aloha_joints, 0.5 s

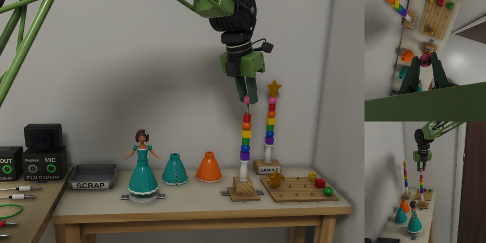R joints -2 27 84 -5 50 14, 939 16 264, 32 -5 -95, -16 -99 0, 25. Torso joints 411. Base. Camera 173 -495 465, 68 68 -27, 71 -70 1
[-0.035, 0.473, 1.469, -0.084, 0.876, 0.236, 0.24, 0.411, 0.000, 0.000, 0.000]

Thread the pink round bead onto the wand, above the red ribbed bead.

[-0.036, 0.484, 1.512, -0.088, 0.821, 0.243, 0.20, 0.411, 0.000, 0.000, 0.000]
